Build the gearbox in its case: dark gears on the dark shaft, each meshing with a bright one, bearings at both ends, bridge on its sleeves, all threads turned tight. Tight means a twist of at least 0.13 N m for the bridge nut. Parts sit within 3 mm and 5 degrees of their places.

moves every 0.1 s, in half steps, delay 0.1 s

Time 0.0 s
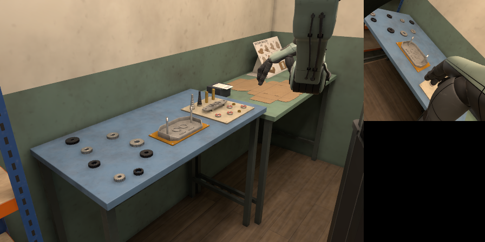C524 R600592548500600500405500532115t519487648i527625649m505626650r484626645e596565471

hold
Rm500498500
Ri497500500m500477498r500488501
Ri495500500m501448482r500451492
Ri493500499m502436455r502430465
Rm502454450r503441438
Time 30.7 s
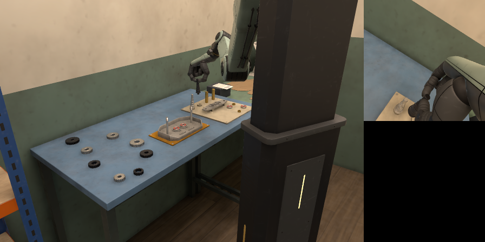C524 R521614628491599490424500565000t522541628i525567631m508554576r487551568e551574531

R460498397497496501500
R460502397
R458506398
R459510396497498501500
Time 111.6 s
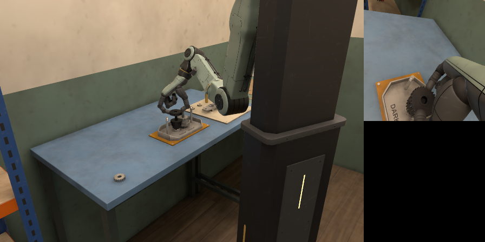C524 R492628557516598485401516501029t521523632i522588632m508554576r486552567e543590493

R500524500
R500520500
R500516500
R500512500
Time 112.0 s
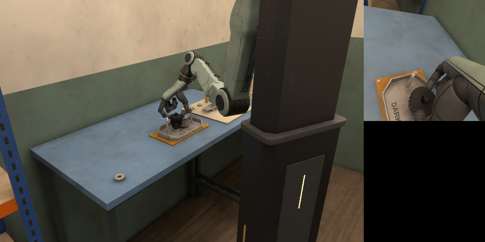C524 R492633557516598485401516501029t521523632i522588632m508554576r486552567e543591492

hold
hold
hold
hold
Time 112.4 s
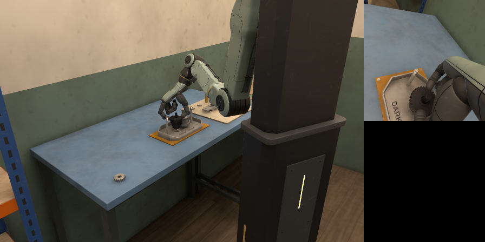C524 R492635557515598485401516501029t521523632i522588632m508554576r486552567e544591492

hold
R501498498
hold
Rt500513496i501491498
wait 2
R500496500t501506498i501495499
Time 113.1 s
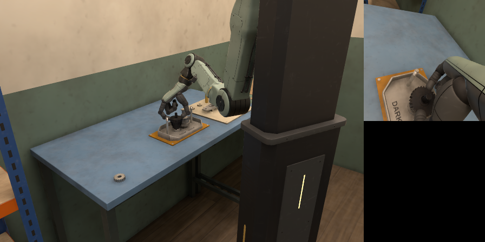C524 R493635557515598485401516501029t521523632i522588633m508554576r486552567e544591491

R500492500t501500500i500499500
R500490500t500499501i500500501
R500492500t499499502i500501502
R500494500t499498503i499501503
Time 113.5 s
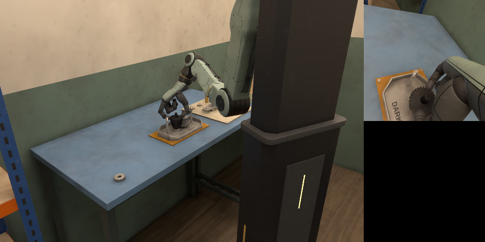C524 R493633557515598485401516501030t521523632i522589633m508554576r486552567e544591492

R500492500t499498503i499502503
R499474497t498498503i499503504m500499505r500498504
R495456492t499498502i499504503m500500507r500499506
R483456471t499498502m500500507r501499506
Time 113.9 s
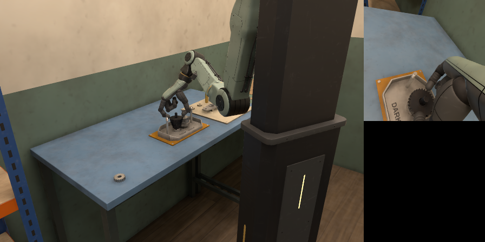C524 R492630557515598485401516501034t520520636i521592637m508554577r486552568e543591492

R469468443499498502500t501498502m500500507r501499506
R460480421500498504500t501498501i500501500m500499506r500499505
R453488409500498504500m500499505r500498505
R450494403500498504500
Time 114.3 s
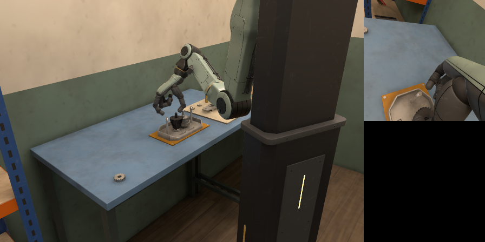C524 R486623546514598486401514500037t520518638i520594639m508553587r487550576e544592486

R448498402499498506500
R447504403499500506500r500500501
R447508403499500506500
R450510403497498508500
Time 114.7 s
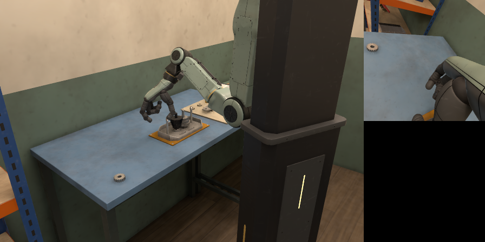C524 R476622527512598486401512499038t520517638i520595639m508553589r487548579e549593475

R450512403497498508500
R450516403499498506500
R449518404499498506500
R449522404497500508500
